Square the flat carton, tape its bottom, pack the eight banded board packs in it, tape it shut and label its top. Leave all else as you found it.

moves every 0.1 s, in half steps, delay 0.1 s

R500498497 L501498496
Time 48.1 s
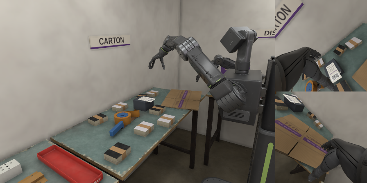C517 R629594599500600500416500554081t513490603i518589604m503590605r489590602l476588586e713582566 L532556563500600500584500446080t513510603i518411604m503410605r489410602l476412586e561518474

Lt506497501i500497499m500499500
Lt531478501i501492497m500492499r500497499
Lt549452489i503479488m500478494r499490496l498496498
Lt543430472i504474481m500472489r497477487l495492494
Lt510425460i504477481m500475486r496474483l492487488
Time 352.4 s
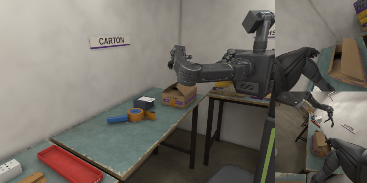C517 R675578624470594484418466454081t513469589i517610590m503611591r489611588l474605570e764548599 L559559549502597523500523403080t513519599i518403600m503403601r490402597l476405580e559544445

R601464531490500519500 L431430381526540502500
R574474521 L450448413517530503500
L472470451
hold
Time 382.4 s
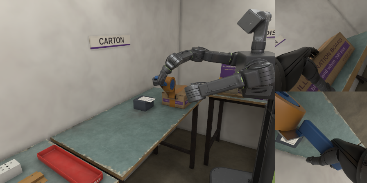C517 R520570526417528549501588452000t538518605i516530568m505532568r492523565l483524564e604533568 L598614568473585545540553425080t513521598i518399597m504398598r490400596l476403578e573575473

R515484520t492507501 Li500513505m500516505
Rt490507501 Lr500501500
Li500514505
Rt492506501 Lm500517504
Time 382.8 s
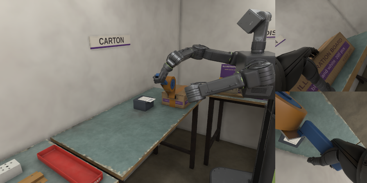C517 R521568527418528549501587451000t533519605i516530568m505532568r493523565l484524564e605531569 L598614568473585545540553425080t513521598i518400598m504398599r490400596l476403578e573575473

hold
R506500506 Li499514505
R506512506 Lm499517504
R506526506 Lr499500500
R506538506
R506542506
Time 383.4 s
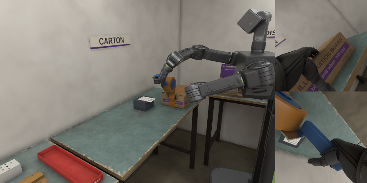C517 R521571528418529550501587451001t532517606i516530568m505532568r493523565l483524564e605533570 L598614568473585545540553425080t513521598i518400598m503399599r489400596l476403578e573575473

R506532506 Lm500518504r500499500
R503514503506498494500
R493488487499498499500
R481458471489498506500
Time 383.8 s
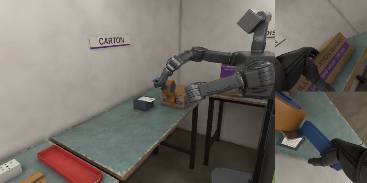C517 R521576528418528549501587451001t532517606i516530568m505532568r493523565l483524564e604535570 L598614568473585545540553425080t513521598i518400598m503399599r489399596l476403578e573575473

R471408458480498515500
R472360459471498522500e508454486 L501510496
R498304493461500529500e527434532 L503482486
R533264540453500535500e554424588 L504452470
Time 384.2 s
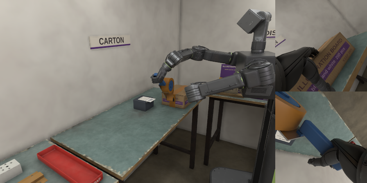C517 R516560522415527545493579439001t531517606i516530568m505532568r493523565l483524564e605529568 L598614568473585545540553425080t513521598i518401598m503400599r489399596l476403578e572574472

R578256600450500538500e586430644 L502438432i500512505m500516504
R607276634454498536500e608450665 L495438393i500503502m500507502
R593344611468498525500e590472626 L482454352i500491497m500489498
R556414565 L472468336i500488496m500485497
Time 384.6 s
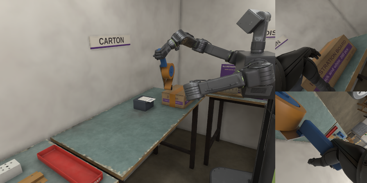C517 R527523537410520538479556420001t531517606i516530568m505532568r493523565l483524564e619520591 L598605556474586543541551424080t513521598i518412603m503416603r489399596l476403578e568568460

L474482372i500490496m500486496
L482490424
R503498500501502499500
Li500499499
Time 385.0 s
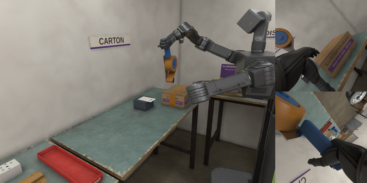C517 R531516541409518537477551417001t531517606i516530568m505532568r493523565l484524564e622519595 L594602537474586543541550424080t513521598i518401599m503400599r489399596l476403578e567565442

hold
hold
R521514512494502492500 L455514490487496504500e497472483
R537530528487502488500 L406528479473490508500e495454468
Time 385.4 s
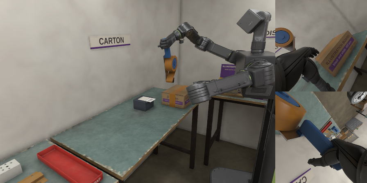C517 R531516542409518537476551417001t531517606i516530568m505532568r493523565l483524564e623519595 L594602537474587542541550424080t513521598i518400598m503400599r489399596l476403578e567564442

R552542541481504482500 L369534468465486508500e496438455
R557544547480504481500 L356530462463484506500e499438452
R560544547480504481500 L353520453466484503500e502434449
R560546547481504479500 L353510442470484502500e508440455
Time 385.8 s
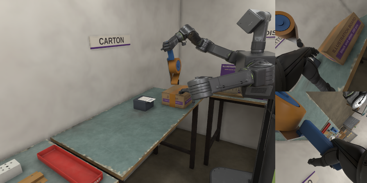C517 R539523549412529537478544413001t531517606i516530568m505532568r493523565l483524564e629524604 L573608531468592523545536418080t513521598i518400598m503400599r489399596l476403578e566554434

R559546546480506478500 L356496433474484498500e510442446
R557546547480506478500 L359486425479482496500e516444443
R557546547478506479500 L364472419484482493500e520446442
R559546548478504479500 L371462412490482493500e523448447
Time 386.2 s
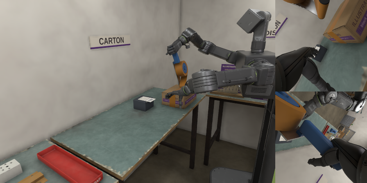C517 R548532557416542535480536409001t531517606i516530568m505532568r493523565l483524564e637530612 L549608519468595507553524418080t513521598i518400598m503400599r489399596l476403578e569545425

R559546548478504479500 L381448407494484492500
R560546547480504478500 L391440400500484492500
R560546547480504478500 L402428394503486491500
R557546547480504478500 L416418388508486491500
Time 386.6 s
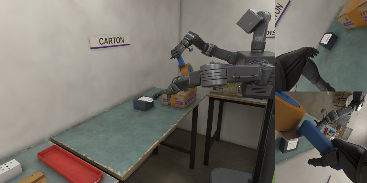C517 R557540565421554531481527405002t531517606i516530568m505532568r493523565l483524564e647535619 L529600504473596501561518423080t513521598i518400598m503400599r489399596l476403578e575537414

R557546547478504479500 L433408385510490493500
R559546548478506479500 L453400382513494493500
R559546548478506479500 L478392384514500491500
R559546548480506478500 L504388387517508491500
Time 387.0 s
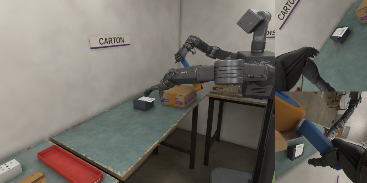C517 R567548573428564526481517403002t531517606i516530568m505532568r493523565l483524564e659541624 L518585485478597505566519427080t513521598i518400598m503400599r489399596l476403578e584534401

R557546547478504476500 L535388395518518493500
R557546547478504476500 L562388404517526494500
R557546547477504478500 L589394419517536497500
R558546550478504479500 L609400433516544498500
